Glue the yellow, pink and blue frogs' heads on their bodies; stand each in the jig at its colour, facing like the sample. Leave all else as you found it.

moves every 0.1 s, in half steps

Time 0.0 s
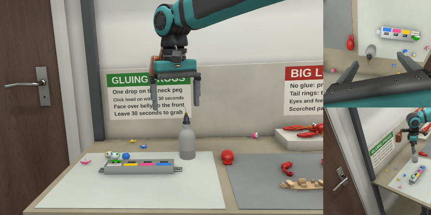C512 R506542445500600500403500476110

R502498498500500500460
R502494498500500500460
R502488498500500500460
R500480502500508500462
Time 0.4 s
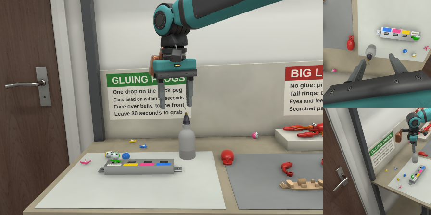C512 R506541445500600500403500476067

R497474505498522500500
R490478512498542500500
R483490518496564501500
R478504523494580499500
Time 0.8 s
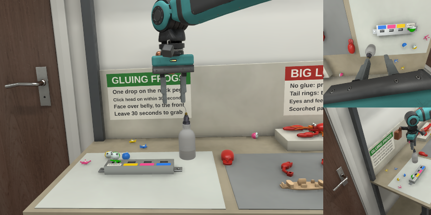C512 R504539447500600498400500500040

R476514525494590501500
R475520527494592501500
R473524530493594503500
R468532537491594506500
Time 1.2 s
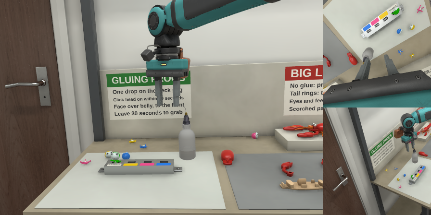C512 R500542451497600495413500549040

R464546548489594508500
R460556557488594512500
R457566565489594514500
R456570569491592516500
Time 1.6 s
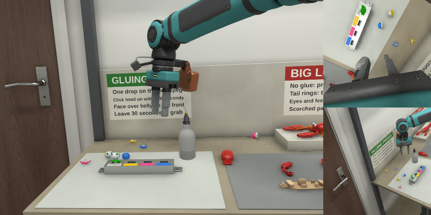C512 R494550459489599493443500582040

R457576571493588518500
R459582573495578517500
R463590572495566517500
R469586561499548515500
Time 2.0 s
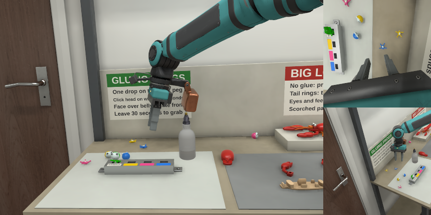C512 R486565472476597497489501599040

R475570541500530510500
R486546521
R493522507
R498508500500502502500
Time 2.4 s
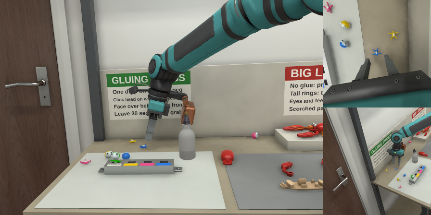C512 R484573477473596499498500600040

hold
hold
R502498500
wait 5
R504494497
hold
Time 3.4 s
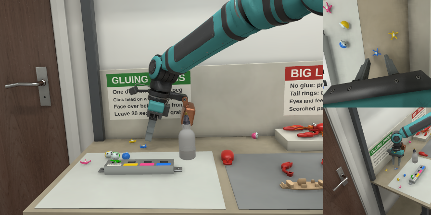C512 R483573477472596499499500600040

hold
hold
hold
R502500498500498500500
R500506498500496500500
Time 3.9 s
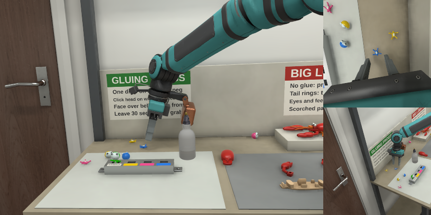C512 R484573476472596499498500600040

R498516498500492500500
R496528499500490500500
R494532499500490500500
R494532499500492500500
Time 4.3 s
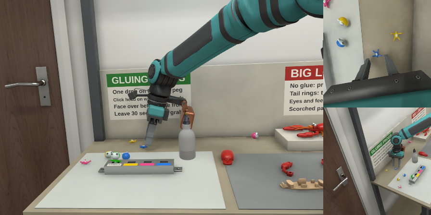C512 R483577476473596498494500600040

R494522499
R498514498
R500506498
hold
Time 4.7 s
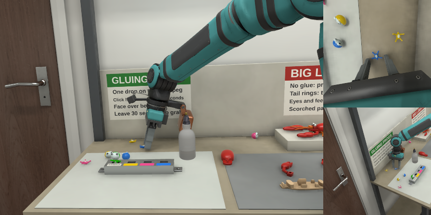C512 R482580476473596497492500600040

hold
R502498498500500500485
hold
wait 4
R502492498
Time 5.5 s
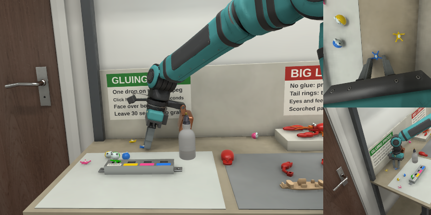C512 R482580476473596497492500600028

R501484496502498500500
R504466487502490491500
R507448474503478483500
R512438455506460468500
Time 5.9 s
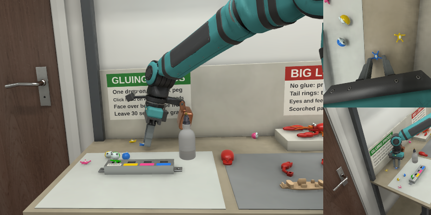C512 R482577475476597497487500599028

R515436438512444457500
R518442425518434448500
R521446419522430445500
R525456418528428446500
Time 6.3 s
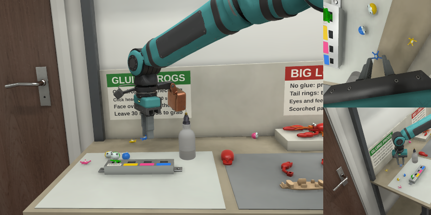C512 R484568464502600502456499590028

R529464419533426449500
R531472419540426454500
R531474419543426459500
R531476419548426464500
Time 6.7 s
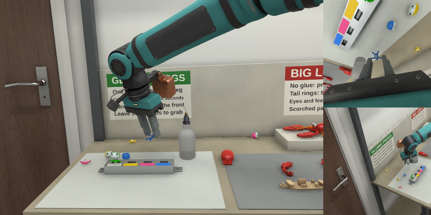C512 R489563451523593527424500565028

R529476419551426468500
R529478419554426473500
R528480421553428480500
R526484432548436487500
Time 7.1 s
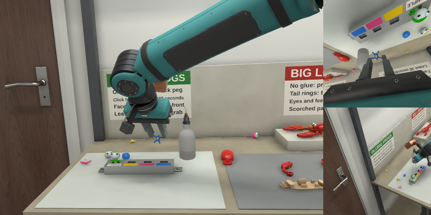C512 R493560439519576562404501529028

R520488445539448492500
R514494465526466497500
R506496480
hold
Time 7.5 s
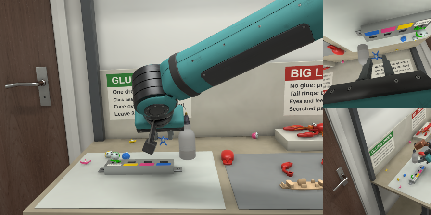C512 R496558432505563577400501506028

R501496496500498500500
R502498498
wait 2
R502506498
R502514498
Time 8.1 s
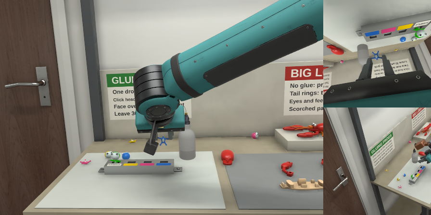C512 R496558431505563577400501505028

R502532498502500500500
R500546498
R500550498
R500546498502500500500
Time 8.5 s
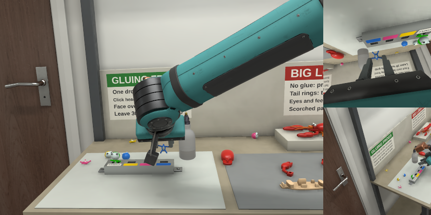C512 R496565431505563578400502505028

R502536498
R502528498
R501520494
R500516492
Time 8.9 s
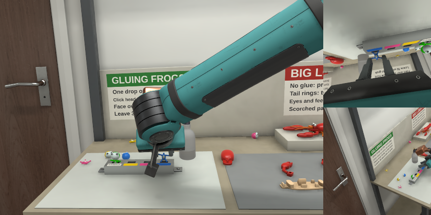C512 R496570431505562578400502505028

R502514489
R502510489
R502506491
R501502494500500500510
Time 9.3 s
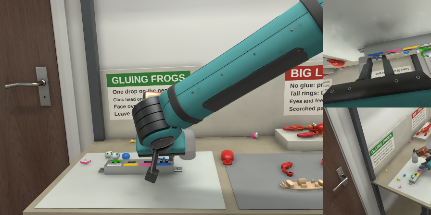C512 R496573430505562578400502505028

R502500498500500500505
hold
hold
R502498498
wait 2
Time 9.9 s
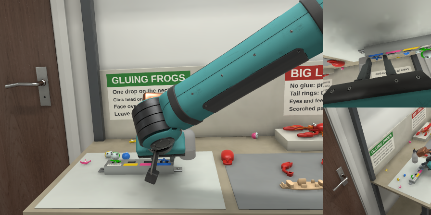C512 R496573429505562578400502505033

R501492496
R498486492498498500500
R491474483494488499500
R481464475488476500507
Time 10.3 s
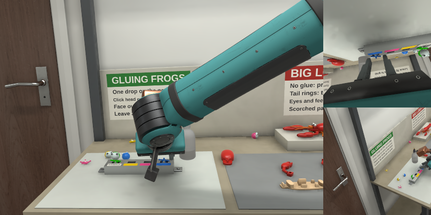C512 R495571428503564577400502502033

R468462473477456498500
R456464474469440496500
R449466479464432493500
R448466482466430490500
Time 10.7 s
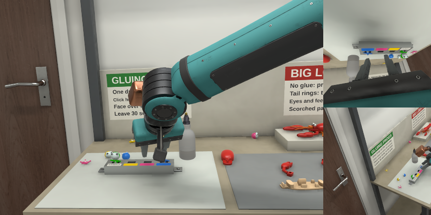C512 R489566425486574566403503476040

R448468483468430490500
R448468483469430488500
R448470485471428485500
R447474490472422481500
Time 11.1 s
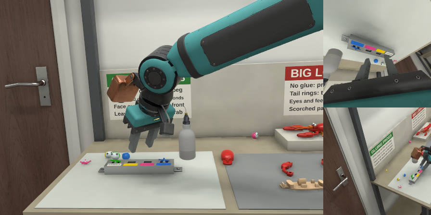C512 R480561422471587540422503437040

R451480497475416478500
R452488505482412479500
R458494512486408480500
R461498518490408481500
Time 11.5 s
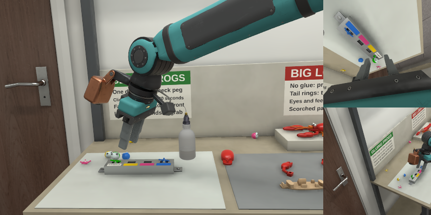C512 R472560423469594516461502408040

R461500522493406483500
R461500522497406482500
R463500521499406482500
R463500521501406482500
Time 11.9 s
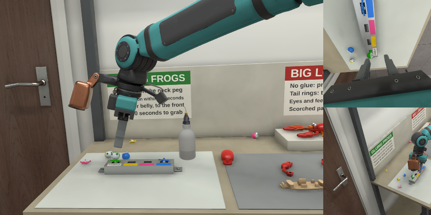C512 R466560426475597499512502401040

R464500523503408481500
R464500523507408482500
R464500523509408482500
R465500521511406484500
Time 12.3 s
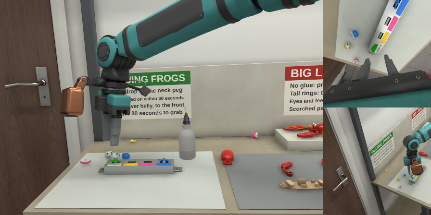C512 R461560430486599493554501416040

R463500521511406486500
R464500523514408487500
R464500523516408489500
R464500523517408493500
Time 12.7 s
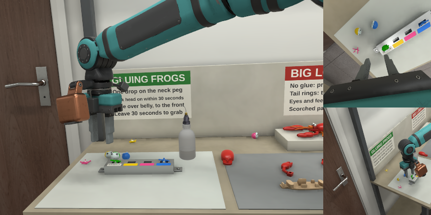C512 R454561434498600497591501459040

R464502523519408494500
R464500523520408496500
R464504523520408498500
R464514523518406501500
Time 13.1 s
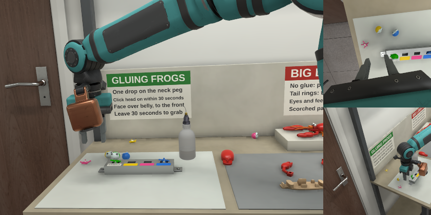C512 R448562438499600505600500503040

R463524528517408505500
R464538527515414505500
R468546526513422506500
R477548521511444504500
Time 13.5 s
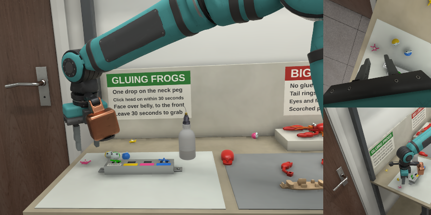C512 R442568442492599512584500554040

R486540513507464503500
R493526505
hold
hold
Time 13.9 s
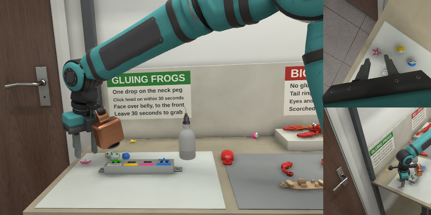C512 R440573444490599513578500563040

R502498500
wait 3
R502500500
R502506500
R500518502500504502500
R501528506
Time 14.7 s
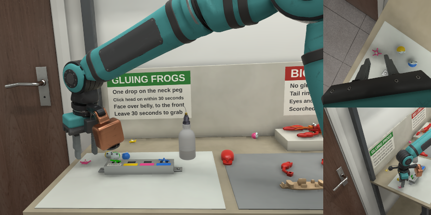C512 R440574444490599513578500563040

R499532506500506502500
R499532506500504500500
R498524502
R500514502
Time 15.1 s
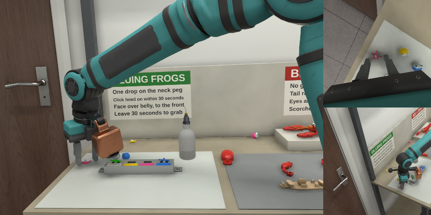C512 R440579445489598514580500561040

hold
R502500500
R502498500500500500485
hold
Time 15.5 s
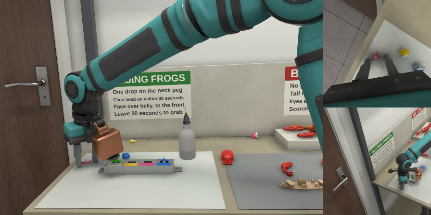C512 R439581445490599514580500561032

hold
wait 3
R502492498
R504484497500502500500
R507466497498512498500
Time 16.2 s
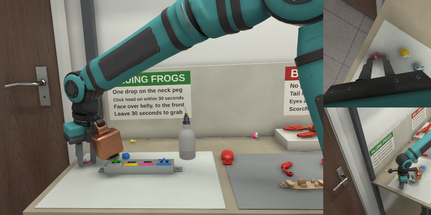C512 R439580445490599514580500560029

R513452493497526496500
R521444492493548495500
R528444488491568494500
R532448488486582492500
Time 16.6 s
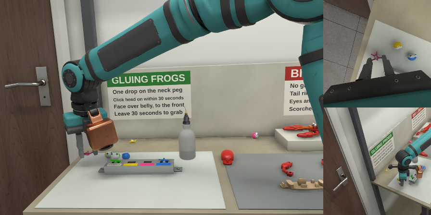C512 R442573444495599512591500542029

R534452485484588493500
R533462483483590495500
R532472484483590497500
R528480485482590501500
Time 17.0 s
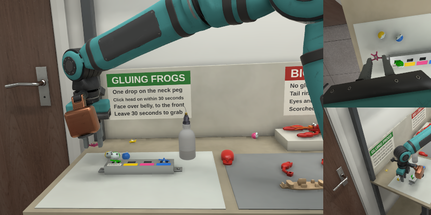C512 R447566442502600504600498494029

R526486485482590503500
R526488485481590506500
R528488485483592507500
R528488485484590511500
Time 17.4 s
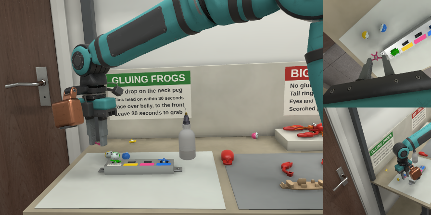C512 R450565440500600494588497452029

R528488487486590513500
R526490487487590515500
R526490487489590516500
R526490485491592518500
